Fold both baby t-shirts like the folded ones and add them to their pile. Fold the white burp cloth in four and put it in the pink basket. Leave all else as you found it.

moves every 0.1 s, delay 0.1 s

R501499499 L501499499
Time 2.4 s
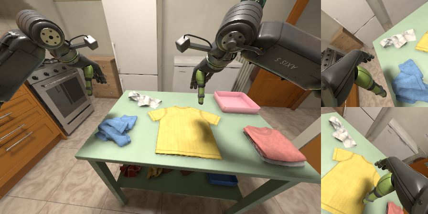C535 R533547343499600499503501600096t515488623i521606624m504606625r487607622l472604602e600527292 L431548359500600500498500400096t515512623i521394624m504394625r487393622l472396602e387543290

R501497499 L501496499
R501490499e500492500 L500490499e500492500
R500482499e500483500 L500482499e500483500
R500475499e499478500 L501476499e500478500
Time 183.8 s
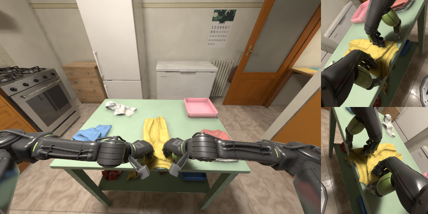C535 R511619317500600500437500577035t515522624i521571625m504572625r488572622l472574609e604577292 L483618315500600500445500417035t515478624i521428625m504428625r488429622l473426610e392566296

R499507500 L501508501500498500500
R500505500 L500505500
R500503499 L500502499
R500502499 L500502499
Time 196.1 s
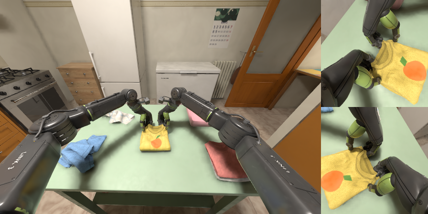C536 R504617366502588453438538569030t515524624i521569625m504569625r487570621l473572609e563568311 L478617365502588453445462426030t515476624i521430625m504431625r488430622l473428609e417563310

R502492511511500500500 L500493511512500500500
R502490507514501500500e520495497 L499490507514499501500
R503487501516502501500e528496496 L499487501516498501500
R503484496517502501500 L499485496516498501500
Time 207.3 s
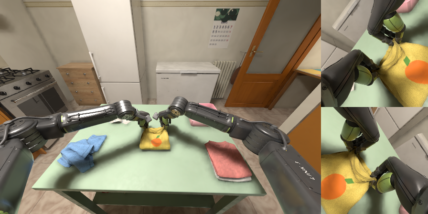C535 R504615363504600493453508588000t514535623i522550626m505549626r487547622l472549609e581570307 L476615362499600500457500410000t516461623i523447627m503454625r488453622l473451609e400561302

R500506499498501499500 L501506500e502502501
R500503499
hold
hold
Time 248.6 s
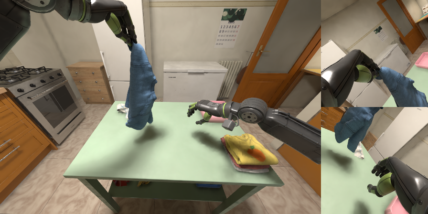C535 R540585349473592528438461568035t515522624i521572625m504572626r488572622l472574610e623569270 L474506356531581550454559434000t514459624i522447626m504449627r488453622l472451609e393527290

R516497497498505499500 L497505495499513502500
R516497497498506498500 L496505495499513502500
R515497496498506498500 L496505494499513501500
R515497496498505499500 L496505494498512501500
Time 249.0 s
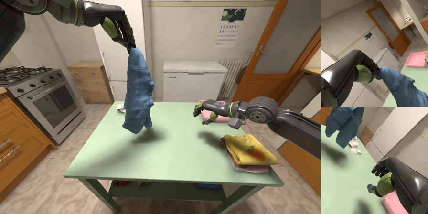C535 R547585348477593527444464574035t515522624i521572625m504572626r488572622l472574610e625567266 L473509354537582543441557443000t514459624i522447626m504449627r488453622l472451609e391531290

R515497497498505499500 L497505495498512502500
R516497497498506499500 L498505495499512502500
R516496497498506499500 L498506495499513502500
R515496497498505498500 L497505494499513502500
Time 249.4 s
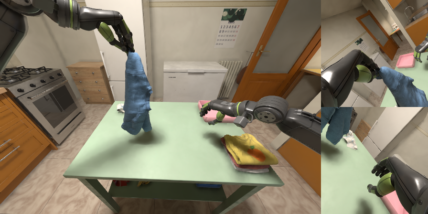C535 R554584347480594526450467580035t515522624i521572625m504572626r488572622l472574610e627565262 L472512352542584534430554454000t514459624i522447626m504449627r488453622l472451609e391535292

R515497497498505498500 L496505495499512502500
R515497496498505499500 L496505495499512502500
R516497496498505499500 L497505495499513502500
R516497497498505499500 L498505494499513502500e505502505
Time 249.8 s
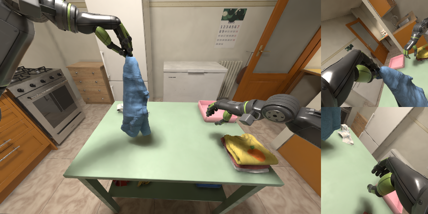C535 R561583346484596525455471584035t515522624i521572625m504572626r488572622l472574610e629563259 L471514350545586524421551467000t514459624i522447626m504449627r488453622l472451609e392538294

R516497497498506499500 L497505495499512502500
R515496497498506498500 L496505495499512502500
R515496497498505498500 L497505495498512502500
R515497497498505499500 L497505494498512502500
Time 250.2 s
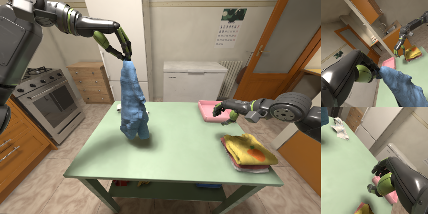C535 R568582345488597523462474589035t515522624i521572625m504572626r488572622l472574610e630561256 L470517348546587515414548482000t514459624i522448626m504449627r488453622l472451609e395539297

R515497497498505499500 L497505495499513502500
R516497496498506499500 L498505495499513502500
R516497497498506498500 L498505495499512502500
R515497497498505498500 L497505494499512502500
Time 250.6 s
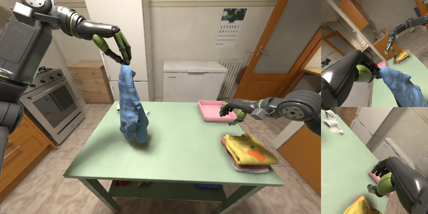C535 R575581344491597521469478592035t515522624i521572625m504572626r488572622l472574610e631560252 L469520346546589504411546497000t514459624i522448626m504449627r488453622l472451609e399540300

R515497497498505499500 L497505494499512502500
R515497497498505499500 L497506495499512502500
R515497497498505499500 L497505495499512502500
R512497497499505499500 L498504496499510502500
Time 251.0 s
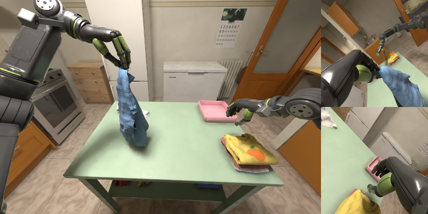C535 R582581343495598518475481595035t515522624i521572625m504572626r488572622l472574610e631559250 L468523343543590495411543512000t514459624i522448626m504449627r488453622l472451609e403540303

R509497497499504499500 L498502496499507501500
L498500497500504501500
hold
L499499499
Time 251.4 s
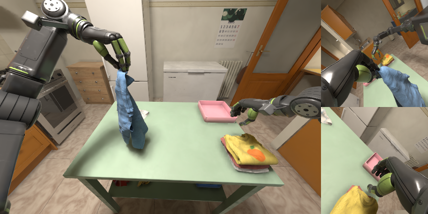C535 R586580342496599517480483596035t515522624i521572625m504572626r488572622l472574610e632558249 L468524342541591491412542520000t514459624i522448626m504449627r488453622l472451609e406540305

hold
hold
hold
hold
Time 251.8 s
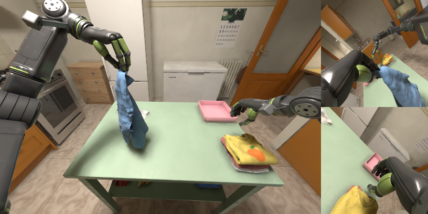C535 R585580342496599517480483596035t515522624i521572625m504572626r488572622l472574610e632558249 L468524342541591491411542520000t514459624i522448626m504449627r488453622l472451609e406539305

hold
hold
hold
hold
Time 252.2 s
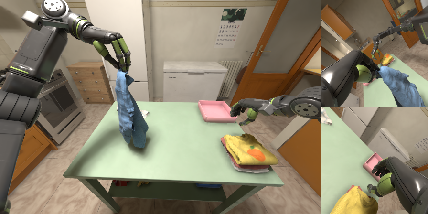C535 R585580342496598517479483596035t515522624i521572625m504572626r488572622l472574610e632558249 L468524342541591491411542520000t514459624i522448626m504449627r488453622l472451609e406539305

hold
hold
hold
hold
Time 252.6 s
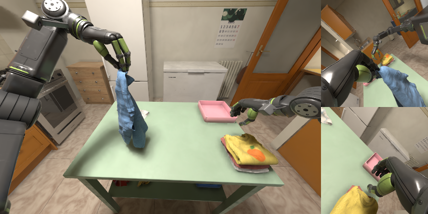C535 R585580342496598517479483596035t515522624i521572625m504572626r488572622l472574610e632558249 L468524342541591491411542520000t514459624i522448626m504449627r488453622l472451609e406539305

hold
L502506499e497502499
L506513499
L510521499500500501500
L514526498
